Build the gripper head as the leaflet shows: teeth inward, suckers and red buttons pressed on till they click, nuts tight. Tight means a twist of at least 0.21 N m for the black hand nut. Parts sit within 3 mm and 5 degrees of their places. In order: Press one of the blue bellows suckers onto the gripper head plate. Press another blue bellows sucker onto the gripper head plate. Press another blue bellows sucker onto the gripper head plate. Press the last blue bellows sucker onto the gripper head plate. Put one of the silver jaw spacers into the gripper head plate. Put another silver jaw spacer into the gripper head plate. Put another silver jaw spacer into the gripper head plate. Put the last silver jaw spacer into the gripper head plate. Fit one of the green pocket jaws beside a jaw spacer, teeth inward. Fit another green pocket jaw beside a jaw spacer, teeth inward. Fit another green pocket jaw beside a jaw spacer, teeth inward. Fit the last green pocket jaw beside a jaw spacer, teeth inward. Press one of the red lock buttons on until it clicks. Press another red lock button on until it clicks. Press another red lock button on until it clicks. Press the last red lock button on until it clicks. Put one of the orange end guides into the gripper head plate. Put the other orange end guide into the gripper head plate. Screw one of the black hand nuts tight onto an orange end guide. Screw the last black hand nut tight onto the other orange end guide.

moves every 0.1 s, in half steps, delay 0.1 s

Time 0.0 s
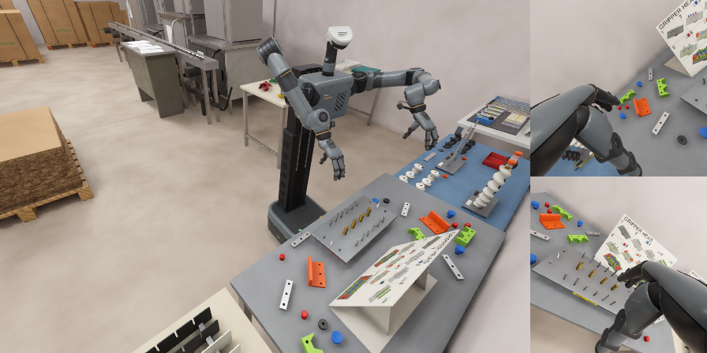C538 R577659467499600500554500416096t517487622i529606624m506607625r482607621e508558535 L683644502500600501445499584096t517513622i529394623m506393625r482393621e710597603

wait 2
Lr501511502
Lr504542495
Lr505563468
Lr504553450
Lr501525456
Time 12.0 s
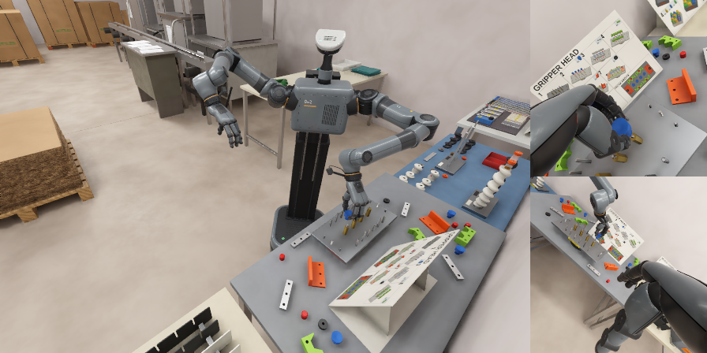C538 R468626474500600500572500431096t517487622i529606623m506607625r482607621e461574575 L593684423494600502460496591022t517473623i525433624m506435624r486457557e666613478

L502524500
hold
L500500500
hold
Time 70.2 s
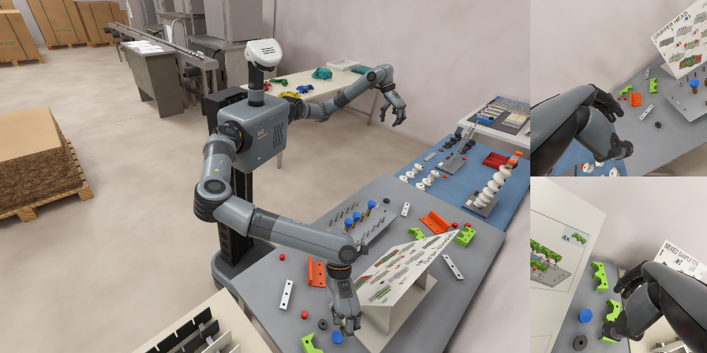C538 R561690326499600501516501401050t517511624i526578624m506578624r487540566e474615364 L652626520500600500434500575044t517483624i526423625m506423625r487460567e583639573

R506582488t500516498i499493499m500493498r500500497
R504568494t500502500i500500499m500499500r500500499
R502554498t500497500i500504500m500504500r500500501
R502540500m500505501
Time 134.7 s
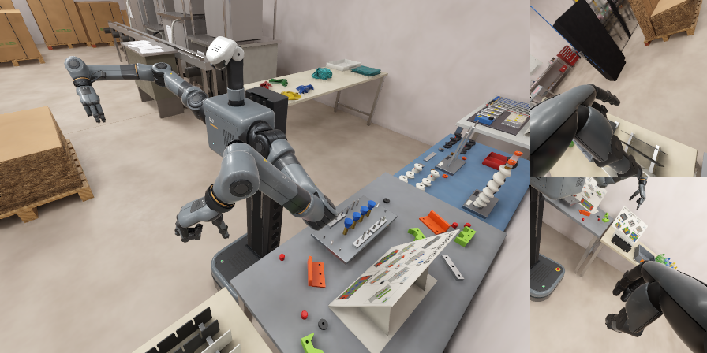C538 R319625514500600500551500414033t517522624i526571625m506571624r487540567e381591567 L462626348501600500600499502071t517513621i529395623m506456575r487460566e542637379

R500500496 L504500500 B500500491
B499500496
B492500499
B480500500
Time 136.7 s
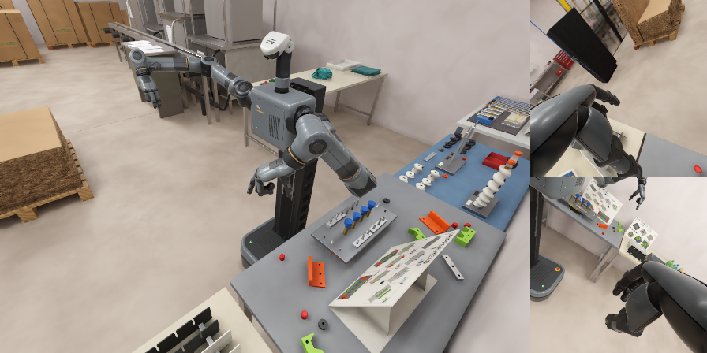C538 R365625549500600500553499415033t517522624i526571625m506571624r487540567e426591603 L513626386501600500600499504071t517513621i529395623m506456575r487460566e593637420

R506496498 L508500500 B500500556
R504498498 B500500564
R500500496 L502500498 B500500570
B500500575
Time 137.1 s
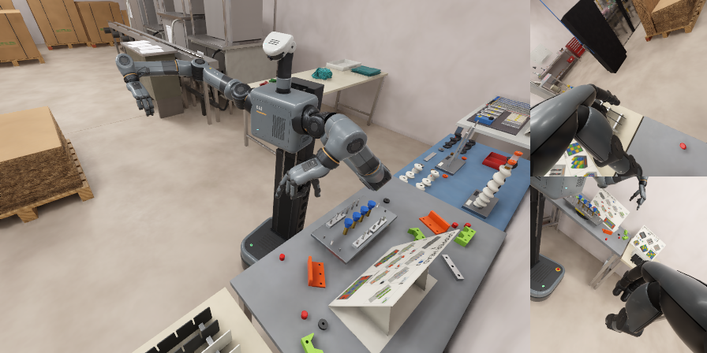C538 R365625522500600499566500425033t517522624i526571625m506571624r487540567e415591582 L537626385501600500598499520071t517513621i529395623m506456575r487460566e612637433

B500500578
B500500579
B500500577
B500500574
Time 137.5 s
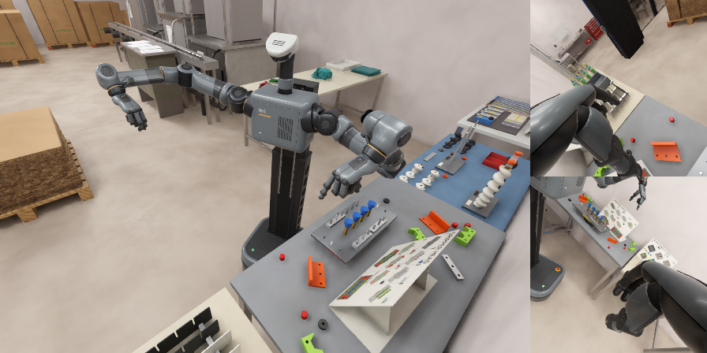C538 R372625484500600500582500442033t517522624i526571625m506571624r487540567e406592553 L570626389501600500591499541071t517513621i529395623m506456575r487460566e633637453

B500500568
B500500561
B500500552
R498500502 B500500541
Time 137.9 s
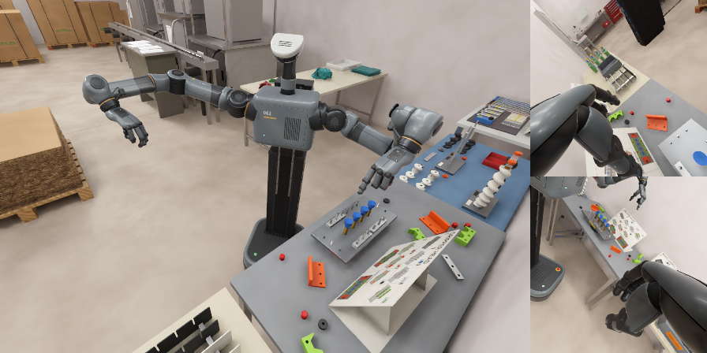C538 R386625451500600500592500461033t517522624i526571625m506571624r487540567e404592529 L600626401500600500580500560071t517513621i529395623m506456575r487460566e646637474

R498500504 L498500500 B500500529
B500500516
R496500504 L494498500
hold
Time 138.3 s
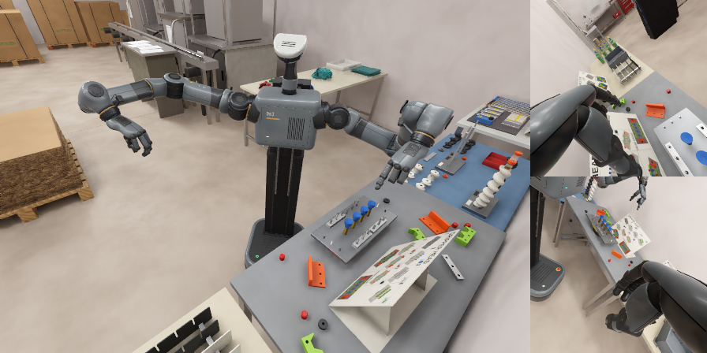C538 R391625442500600500594500466033t517522624i526571625m506571624r487540567e405591522 L608626405500600500576500565071t517513621i529395623m506456575r487460566e649637480

hold
hold
R502500500
hold
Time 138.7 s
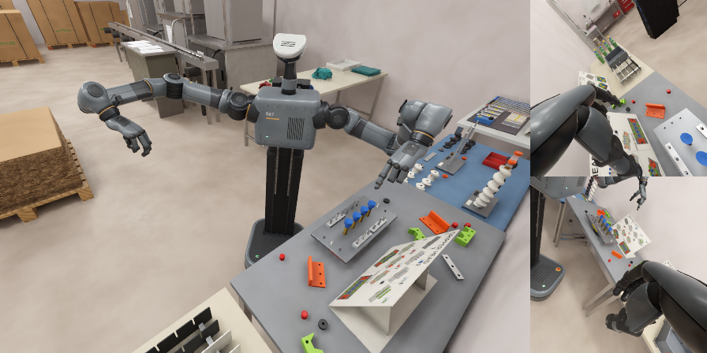C538 R390625443500600500594500466033t517522624i526571625m506571624r487540567e405591523 L607626405501600500577499564071t517513621i529395623m506456575r487460566e649637480

hold
L500500500
hold
hold
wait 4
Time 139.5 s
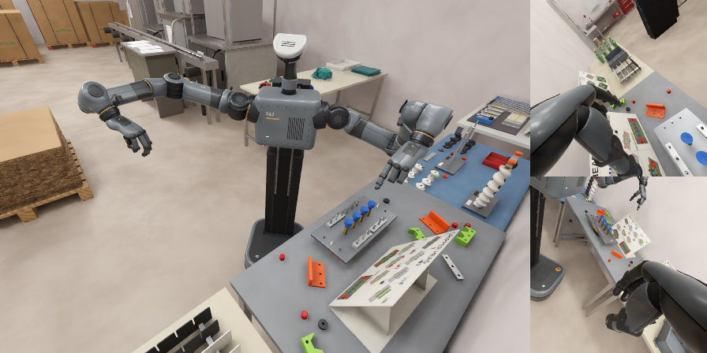C538 R390625443500600500594500466033t517522624i526571625m506571624r487540567e405591523 L607626405501600500577499564071t517513621i529395623m506456575r487460566e649637480

L514502504502486502500t500488502i499510501
L528504509504470502500t500482502i499515501
L534512511504464502500t499481502i498516501
L536518511504464504500t500486500i499514500
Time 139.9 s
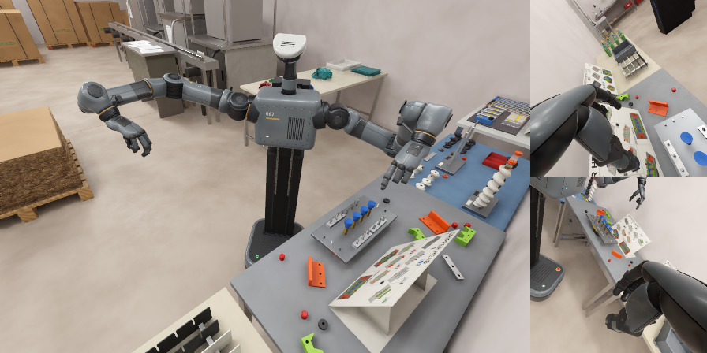C538 R390625443500600500594500466033t517522624i526571625m506571624r487540567e405591523 L611627406499600502564499577048t517497624i528409625m506456575r487460566e649639484

L536522509504464504500t500487500i499514500
L536526509504462504500t500488500i499513500
L536528509504462504500t500488500i499512500
L538528507504464504500t499500500i500502500
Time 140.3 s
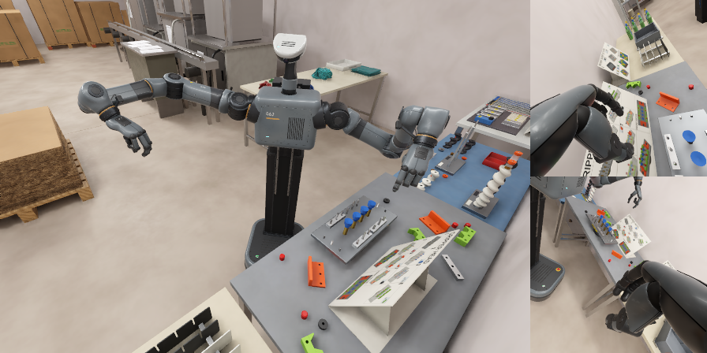C538 R390625443500600500594500466033t517522624i526571625m506571624r487540567e405591523 L619632408494600504540498591025t517483624i526425625m506456575r487460566e649644491

L538526507504464504500t500491498i499510498m500500498r500500498
L540528507504462504500t500501500i500503500m500500499r500500501
L540530505502462504500t500497500m500500501r500500501
L540532503502464504500t500497500i500502500m500500501r500500501
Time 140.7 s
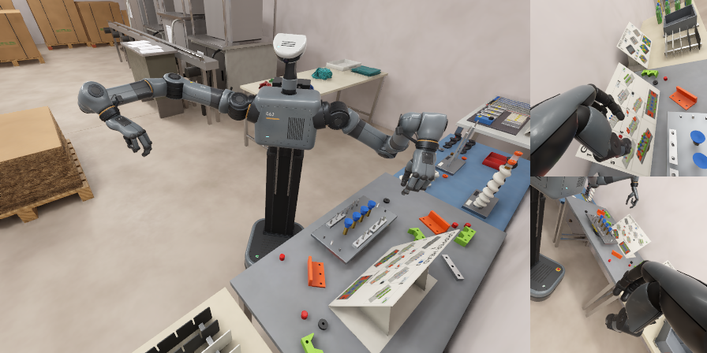C538 R390625443500600500594500466033t517522624i526571625m506571624r487540567e405591523 L627638410490599504514497599020t517480623i526430624m506456574r487460567e648649498

L542532503502464504500t501484497i499514496m500500498r500500498
L542532503502464504500t500499500i500501500m500500499r500501500
L544532501500464504500t501492499i500506499m500500498r500500499
L544532499500462504500t500507502i501491503m500500502r500500501
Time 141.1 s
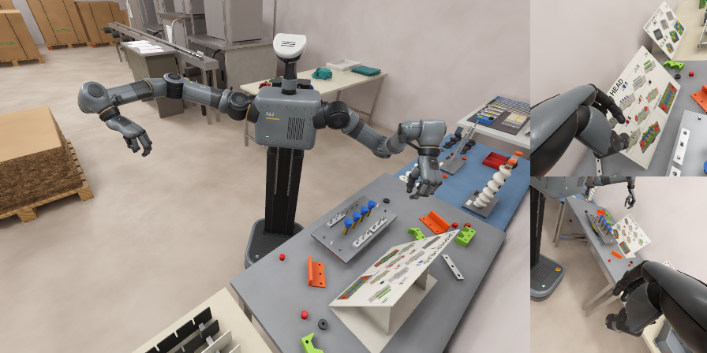C538 R390625443500600500594500466033t517522624i526571625m506571624r487540567e405591523 L636645410485599502487496599010t517472622i525436623m506456573r487460566e646652504

L544534499500462506500
L546534497500464506500
L548534495500464504500i500498500
L548534493500462504500
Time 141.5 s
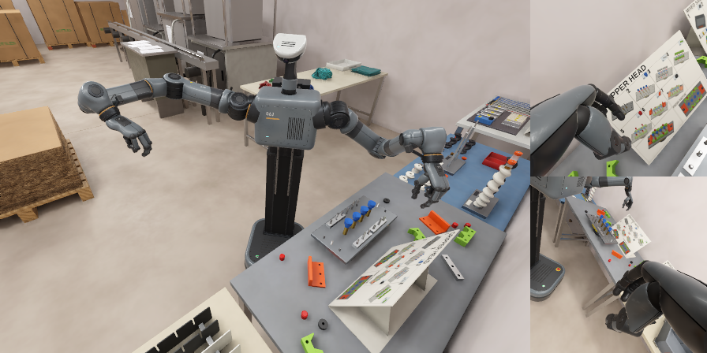C538 R390625443500600500594500466033t517522624i526571625m506571624r487540567e405591523 L646652409482598497460495592017t517477624i526430625m506456575r487460567e644655508

L550536493498462504500
L550536491498464504500
L552538491498464504500
L552538489496462504500
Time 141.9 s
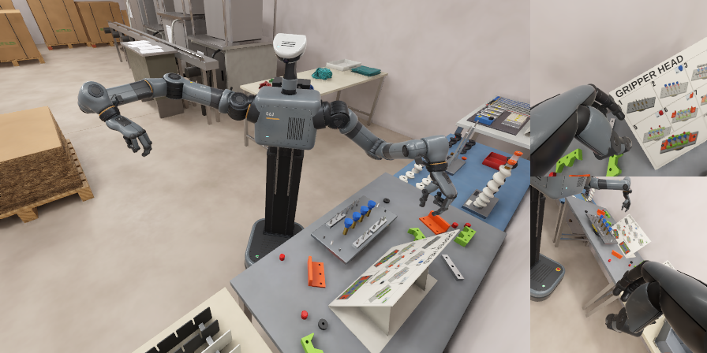C538 R390625443500600500594500466033t517522624i526571625m506571624r487540567e405591523 L659662407480597489434494575017t517477624i526430625m506456575r487460567e642658509

L554538487496462504500
L552540485498462504500
L554540485496462504500
L554542485496464502500
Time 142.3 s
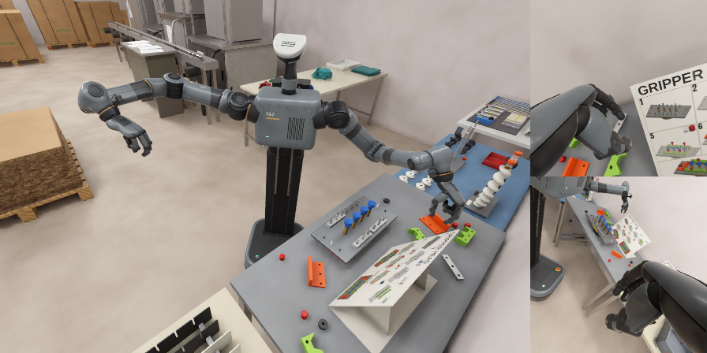C538 R390625443500600500594500466033t517522624i526571625m506571624r487540567e405591523 L669669404480596482418493557017t517477624i526430625m506456575r487460567e640661507

L556542483496464502500e494506484
L556544483496462502500e494506480
L556546481494462502500e493508474
L556552479494462502500
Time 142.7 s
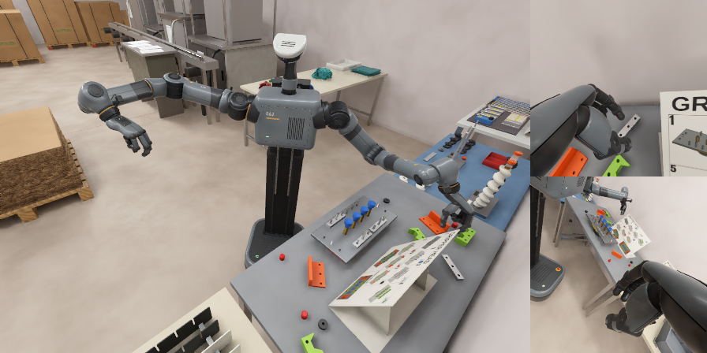C538 R390625443500600500594500466033t517522624i526571625m506571624r487540567e405591523 L681678401484595474406493532017t517477624i526430625m506456575r487460567e639662502

L558554479494462502500
L556558481496464502500
L546562483496468500500
L536560487496476498500
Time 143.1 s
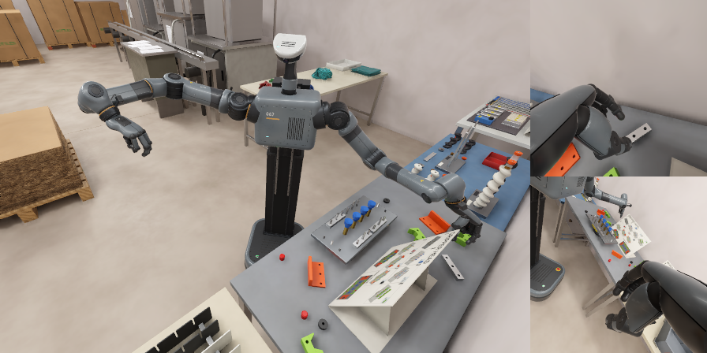C538 R390625443500600500594500466033t517522624i526571625m506571624r487540567e405591523 L693691396490594468401492507017t517477624i526430625m506456575r487460567e636664494

L520554492498486498500
L508542496498494500500
L500524498
L500508500
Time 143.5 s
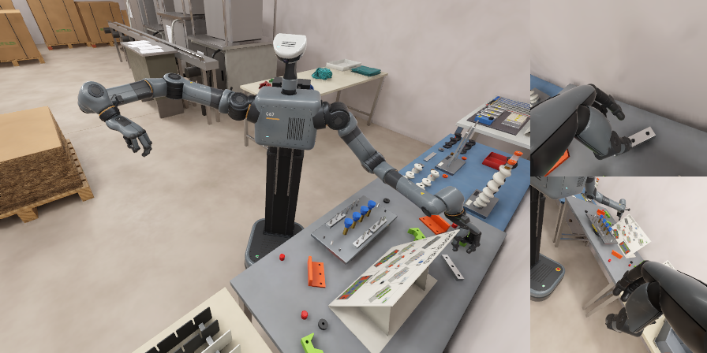C538 R390625443500600500594500466033t517522624i526571625m506571624r487540567e405591523 L696700395493594466400492501017t517477624i526430625m506456575r487460567e634666492

hold
hold
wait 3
L498500500
hold
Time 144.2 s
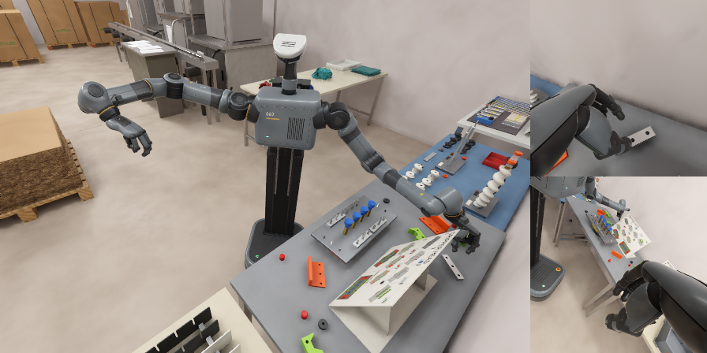C538 R390625443500600500594500466033t517522624i526571625m506571624r487540567e405591523 L696700395493594466400493501017t517477624i526430625m506456575r487460567e634666492

hold
hold
L506502508500498500500
L512512516
L510536512
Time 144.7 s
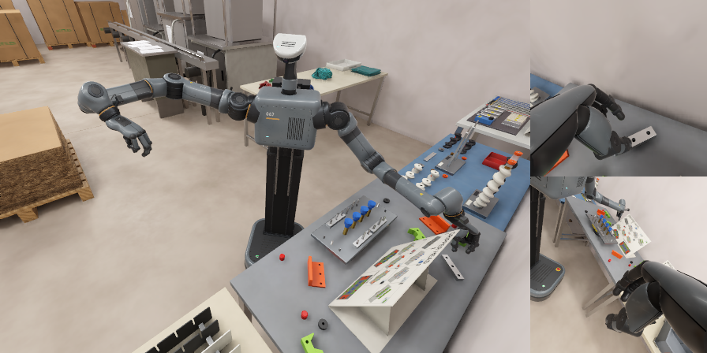C538 R390625443500600500594500466033t517522624i526571625m506571624r487540567e405591523 L698702397493594466400493500017t517477624i526430625m506456575r487460567e634666493

L502562504e492508502
L498582500e488510498
L500586500e486510494
L500572500
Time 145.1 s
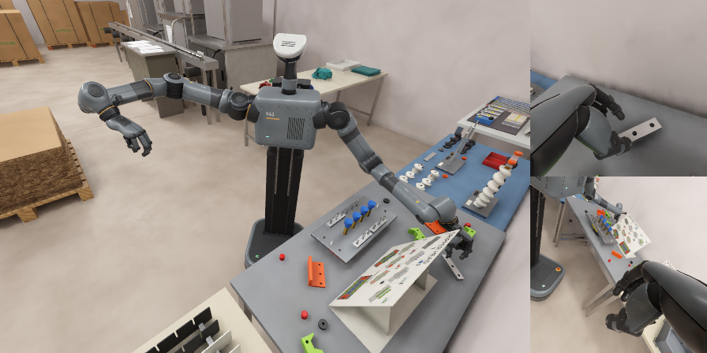C538 R390625443500600500594500466033t517522624i526571625m506571624r487540567e405591523 L698717397493594466400492500017t517477624i526430625m506456575r487460567e631668493

L498550500
L498526500
hold
hold
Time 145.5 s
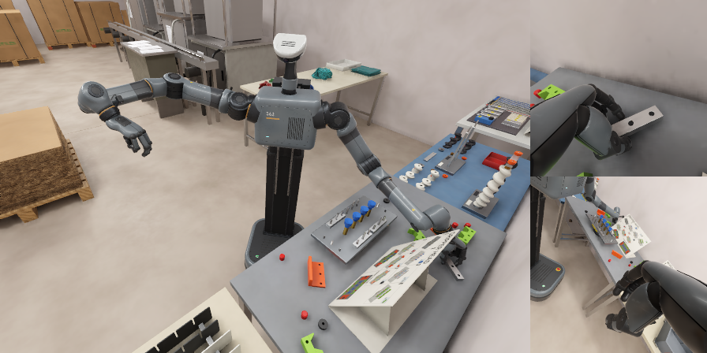C538 R390625443500600500594500466033t517522624i526571625m506571624r487540567e405591523 L697724397493594466400493500017t517477624i526430625m506456575r487460567e630669491

hold
Lt500494500i500505500
hold
Lt500494500i500505500
Lt500495500i500505500
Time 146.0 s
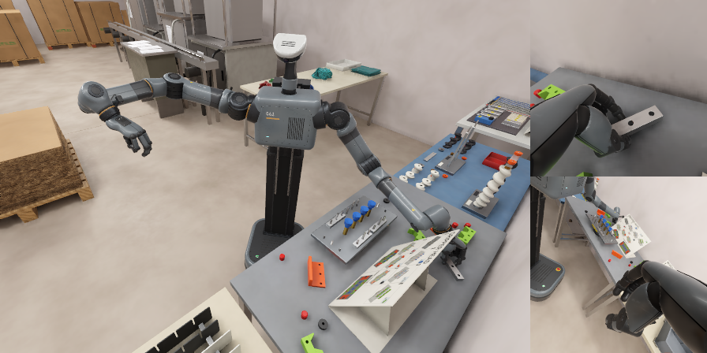C538 R390625443500600500594500466033t517522624i526571625m506571624r487540567e405591523 L697724397493594466400493500010t517472624i525434625m506456575r487460567e630669491

Lt500494498i499506498m500500499
Lt501483494i498517493m500500497r500500497
Lt503472489i498527488
Lt505471488i498528487m500500497r500500497
Lm500500497r500500497
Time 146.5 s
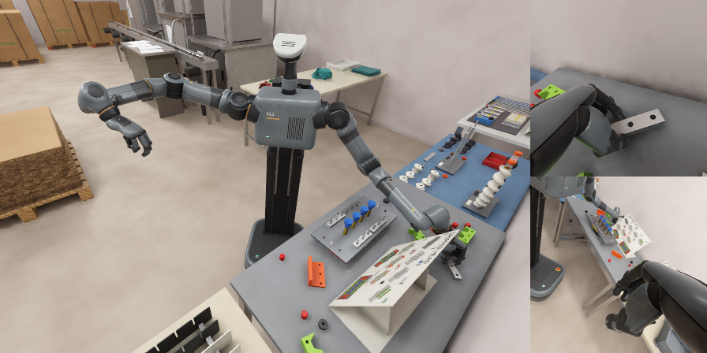C538 R390625443500600500594500466033t517522624i526571625m506571624r487540567e405591523 L697724397493594466400493500006t514469623i525437624m506456573r487460564e630669491

L500500502i498528487m500500497r500500497
Lm500500497r500500497
Lt509473490m500500497r500500497
hold
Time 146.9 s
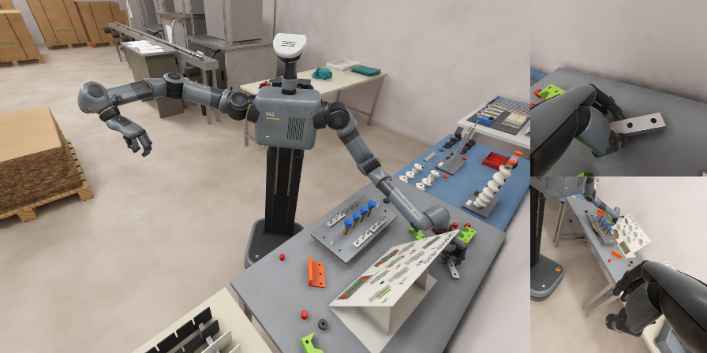C538 R390625443500600500594500466033t517522624i526571625m506571624r487540567e405591523 L697724398493594466400493500006t513468622i525437624m506456569r487460561e630669491

Lm500500497r500499497
hold
Lm500500497
Lt510473489m500499498r500499499
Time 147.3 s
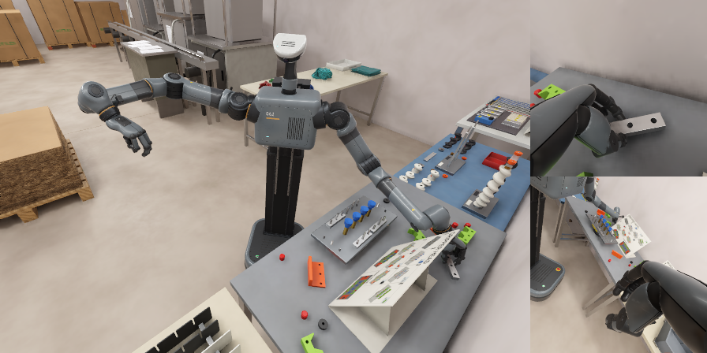C538 R390625443500600500594500466033t517522624i526571625m506571624r487540567e405591523 L697724398493594466400493500006t513469622i525437624m506456565r487459557e630669492

L500494500
L500482500
L502458500
L502432500
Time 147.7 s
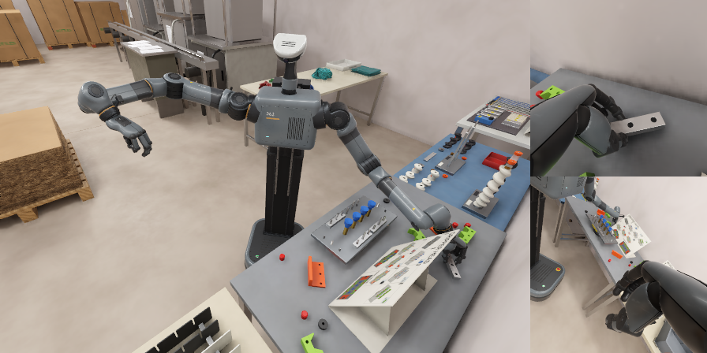C538 R390625443500600500594500466033t517522624i526571625m506571624r487540567e405591523 L697720398493594466400493500007t514469623i525436624m506455564r487458557e630669492

L502412500
L500406500
L500408500e522480502
L500410498e524478499
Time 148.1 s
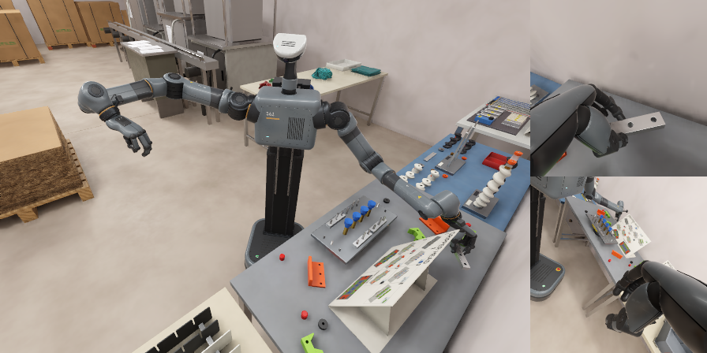C538 R390625443500600500594500466033t517522624i526571625m506571624r487540567e405591523 L698701397493594466400493500007t515469623i525436624m506455564r487458557e634666494

L502410500
L502410500
L502408500
L500408500t510472489m500500499r500499500
